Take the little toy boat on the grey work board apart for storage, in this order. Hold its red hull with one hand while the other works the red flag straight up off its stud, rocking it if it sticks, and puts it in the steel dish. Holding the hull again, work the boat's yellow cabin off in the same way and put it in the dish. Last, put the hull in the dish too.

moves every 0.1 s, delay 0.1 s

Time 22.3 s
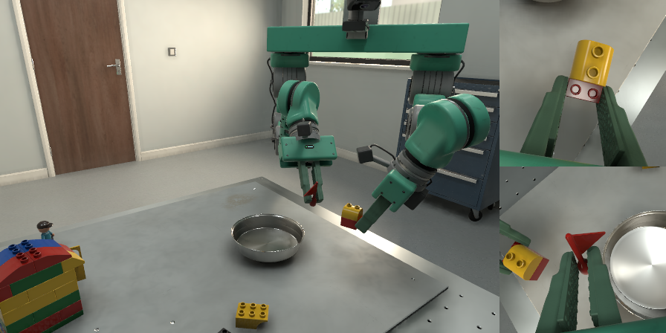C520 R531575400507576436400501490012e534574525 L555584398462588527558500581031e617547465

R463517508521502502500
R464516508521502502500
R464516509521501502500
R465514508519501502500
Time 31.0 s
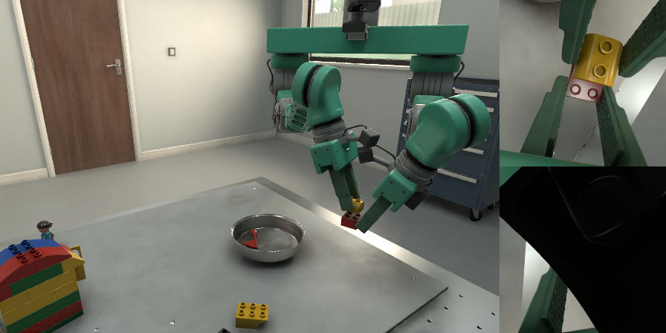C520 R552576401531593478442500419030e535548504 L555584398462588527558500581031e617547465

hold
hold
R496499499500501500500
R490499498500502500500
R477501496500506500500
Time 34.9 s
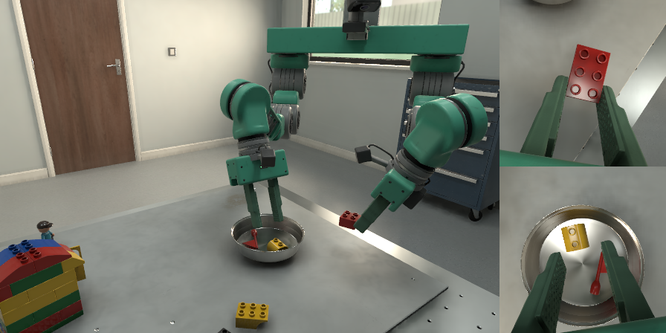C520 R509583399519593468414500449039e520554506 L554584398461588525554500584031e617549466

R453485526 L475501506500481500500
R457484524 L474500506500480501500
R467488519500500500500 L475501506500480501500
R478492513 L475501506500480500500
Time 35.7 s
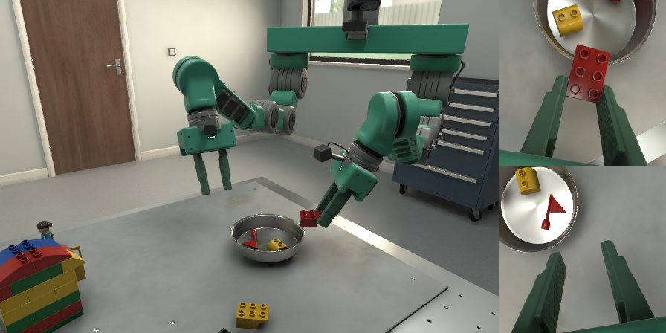C520 R485574412519593467414500449039e509551513 L533584403453588501502500600031e611564476

L476501506500480501500
L476500506500480501500
L477500506500480500500
L478500506500481500500
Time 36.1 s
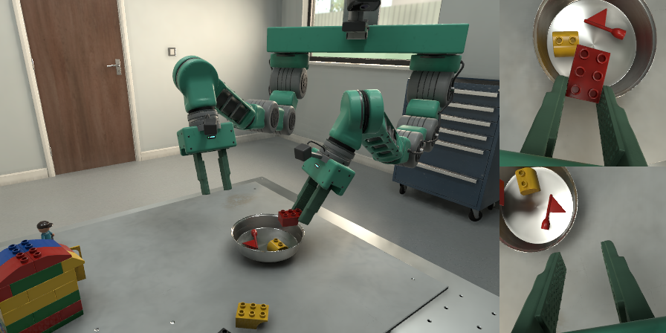C520 R485574412519593468414500449039e509551513 L523585406454588488474500596031e607567481

L483500504500485500500
L489500503500490500500
L495499501
hold
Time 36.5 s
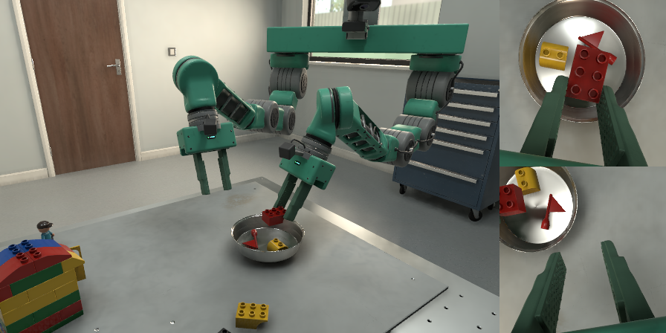C520 R485574413519593468414500449039e509551513 L516585407458588478454500589031e602567484

hold
hold
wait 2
L500505500
L500510500
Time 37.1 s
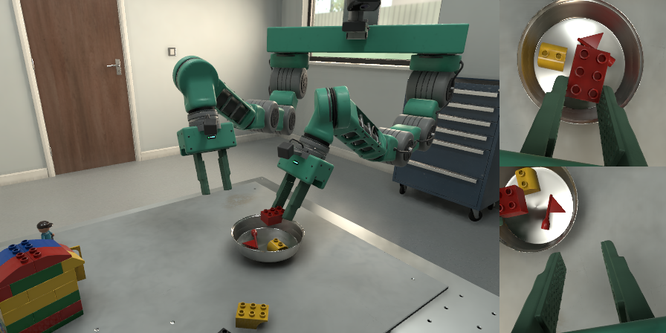C520 R485574412519593468414500449039e509551513 L516585408458588478453500588031e602567484

L501518500500499500500
L501521499
L500522500
L500517500
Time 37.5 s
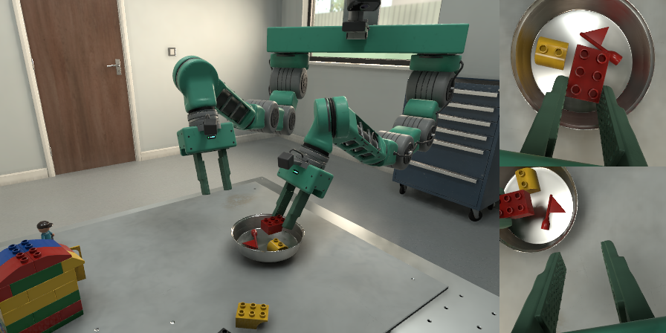C520 R485574412519593468414500449039e509551513 L516591407459588478452500588031e603570485

L500511500
L500506499500500500510
L500502500500500500508
L500501500
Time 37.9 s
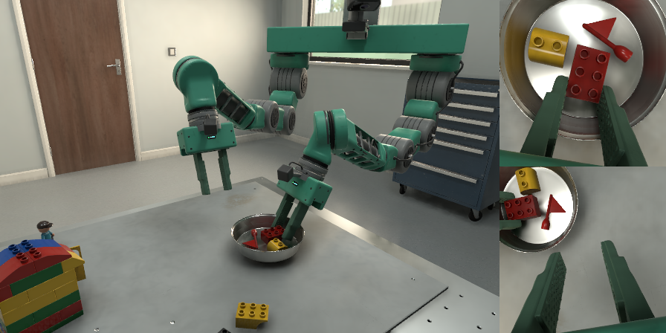C520 R485574412519593468414500449039e509551513 L516596407459588477452500588031e604573486

hold
hold
hold
hold
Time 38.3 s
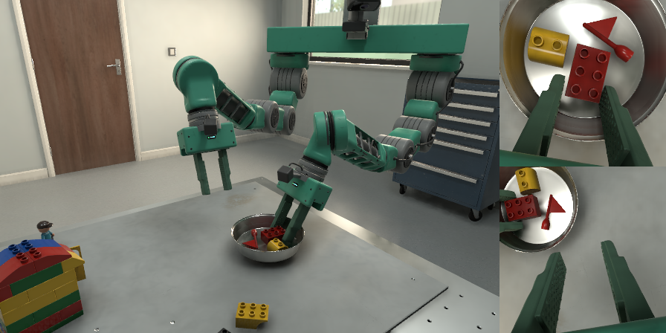C520 R485574412519593468414500449039e509551513 L516597407459588477452500588040e604573486

hold
hold
L500494500
L501487500500500500521
L503476501
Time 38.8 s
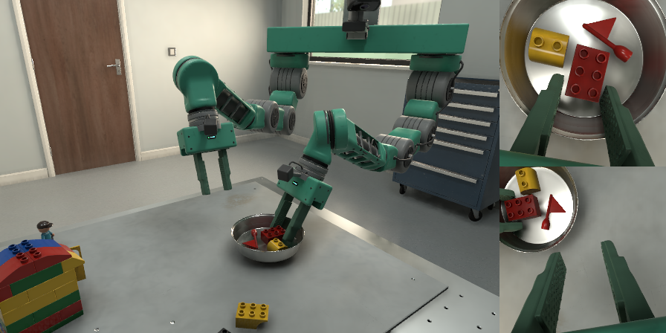C520 R485574413519593468414500449039e509551513 L516595407459588477452500588040e604572486

L507468504
L515460508
L522459512
L521466512
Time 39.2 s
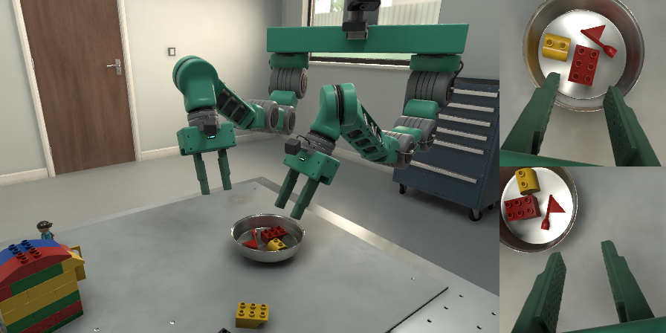C520 R485574412519593468414500449039e509551513 L520581410458588477452500588051e604569485

L515477509
L507489505
hold
hold
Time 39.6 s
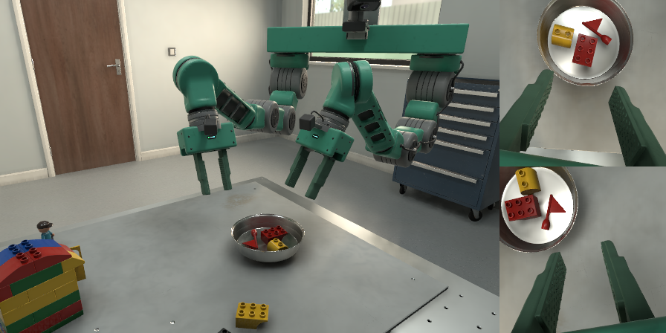C520 R485574412519593468414500449039e509551513 L526573413458588477452500588061e606568486

hold
hold
hold
hold
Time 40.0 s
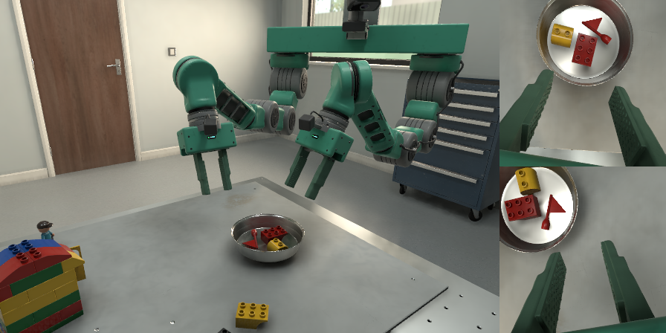C520 R485574412519593468414500449039e509551513 L526573413459588477452500588061e606568486

hold
hold
hold
hold
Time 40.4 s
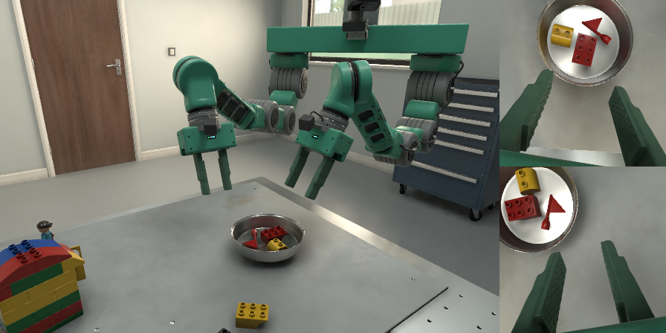C520 R485574412519593468414500449039e509551513 L526573413459588477452500588061e606568486

done
